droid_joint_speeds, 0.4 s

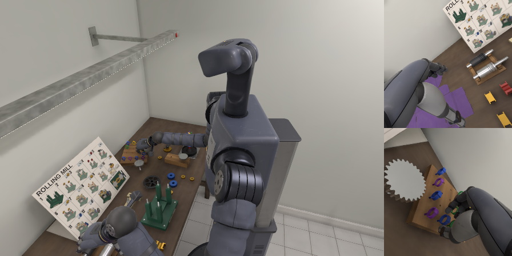R joints -3 26 9 87 5 -44 1, 495 -501 47, 7 -36 -93, 98 -13 12, 16, tips 14 25 124, 16 69 125, 7 43 74, -10 40 66, -21 39 59. L joints 15 42 -10 131 43 -91 19, 455 239 289, 0 0 -100, -95 30 0, 96, tips 15 12 123, 21 -106 124, 4 -106 125, -13 -107 122, -28 -104 102. Torso joints 844. Base. Camera 190 622 981, -1 -84 -55, -100 0 1

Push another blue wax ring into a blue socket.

[0.00, 0.00, 0.00, 0.00, 0.00, 0.00, 0.00, 0.92, 0.002, 0.015, 0.000, 0.000, -0.012, 0.000, 0.000, 0.000, 0.000, 0.000, 0.000, 0.000, 0.000, 0.000, 0.000, 0.00, 0.00, 0.00, 0.00, 0.00, 0.00, 0.00, 0.00, 0.000, 0.000, 0.000, 0.000, 0.000, 0.000, 0.000, 0.000, 0.000, 0.000, 0.000, 0.000, 0.000, 0.000, 0.000, 0.000, 0.000, 0.000, 0.000]
